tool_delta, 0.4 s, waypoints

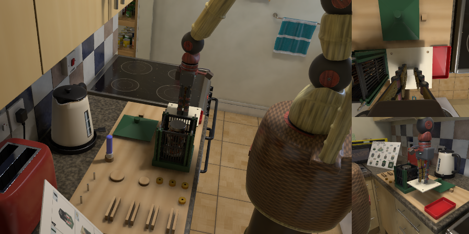R 105 693 1152, 0 100 0, 17 0 99, 21. Camera 1738, 6 54 84, 99 -11 0

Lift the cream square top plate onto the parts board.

R500500576500501500489
